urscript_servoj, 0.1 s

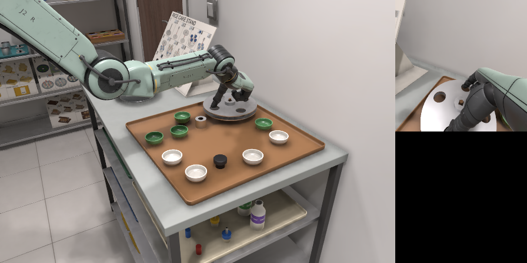R joints 12 31 59 22 -52 5, 800 -44 60, 11 41 -91, 96 -27 -1, 76, tips 19 -9 149, 19 121 149, 8 53 89, -13 48 79. Torso joints 760. Base. Camera -34 -709 562, 61 61 -51, 69 -72 -3
servoj([0.2096, 0.5458, 1.0276, 0.3893, -0.9071, 0.0800])
rq_move(87)
set_thumb([0.019, -0.009, 0.149])
set_index([0.019, 0.121, 0.149])
set_middle([0.008, 0.053, 0.089])
set_ring([-0.013, 0.048, 0.079])
set_torso([0.760])
set_base([0.000, 0.000, 0.0000])

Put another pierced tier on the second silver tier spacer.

servoj([0.2069, 0.5461, 0.9778, 0.3996, -0.8469, 0.0536])
set_middle([0.008, 0.052, 0.088])
set_ring([-0.013, 0.049, 0.079])
set_base([0.000, 0.000, 0.0003])
